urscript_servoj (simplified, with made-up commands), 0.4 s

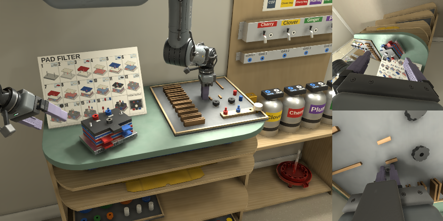R joints -2 -4 29 77 10 -74 52, 349 -408 21, 0 0 -100, -100 0 0, 16. L joints -51 63 -90 117 57 11 30, -138 175 244, 41 -54 -73, 35 84 -43, 94. Torso joints 738. Base. Camera -954 -77 735, 85 -9 -51, -12 -99 -1
right: servoj([-0.0268, -0.0699, 0.5058, 1.3448, 0.1716, -1.2844, 0.9003])
right: rq_move(213)
left: servoj([-0.8842, 1.0999, -1.5642, 2.0463, 0.9972, 0.1981, 0.5252])
left: rq_move(0)
set_torso([0.738])
set_base([0.000, 0.000, 0.0000])

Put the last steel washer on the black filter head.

right: servoj([-0.0311, -0.0710, 0.5032, 1.3555, 0.1727, -1.2907, 0.8987])
right: rq_move(215)
